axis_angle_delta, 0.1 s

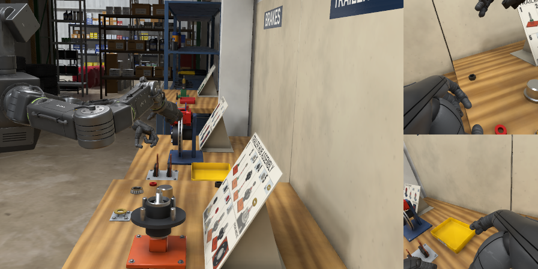R 523 -202 1101, 12 76 -64, 98 -18 -2, 81, tips 13 -10 103, 20 88 105, 6 90 105, -9 34 55, -18 33 50. L 512 -86 969, -18 -46 -87, -88 47 -7, 15, tips 14 -20 94, 14 -59 94, 5 -36 60, -8 -34 54, -18 -33 48. Base. Camera -178 -1560 1368, 52 83 -21, 85 -53 2

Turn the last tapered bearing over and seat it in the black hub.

right position: 0.0 0.0 0.0; rotation: 0.59 -0.77 0.26 0.1; thumb: 0.0 0.0 0.0; index: 0.0 0.1 -0.1; middle: 0.0 0.0 0.0; ring: 0.0 0.0 0.0; little: 0.1 0.0 -0.1
left position: -2.2 -2.8 -2.1; rotation: 0.54 -0.41 -0.73 13.0; gripper: 1.9; thumb: 0.0 0.2 -0.4; index: -0.1 -0.3 -0.3; middle: 0.0 0.0 0.1; ring: 0.0 0.0 0.2; little: 0.0 0.0 0.1
base: 0.0 0.0 0.0
